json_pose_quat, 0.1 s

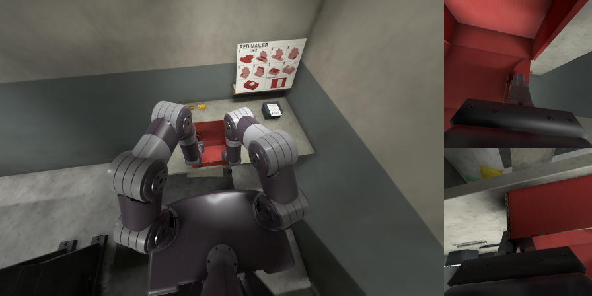R 451 -112 38, 60 0 -80, 1 100 0, 13. L 492 73 146, 78 0 -62, 1 100 1, 0. Base. Camera 8 -10 865, 50 -7 -86, -14 -99 0
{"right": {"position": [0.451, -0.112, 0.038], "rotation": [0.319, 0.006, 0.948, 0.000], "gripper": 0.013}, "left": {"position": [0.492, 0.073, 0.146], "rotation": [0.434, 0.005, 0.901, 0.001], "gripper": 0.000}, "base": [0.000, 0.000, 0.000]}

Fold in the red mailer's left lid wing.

{"right": {"position": [0.451, -0.112, 0.035], "rotation": [0.318, 0.002, 0.948, -0.001], "gripper": 0.000}, "left": {"position": [0.514, 0.063, 0.147], "rotation": [0.433, 0.005, 0.901, 0.002]}}
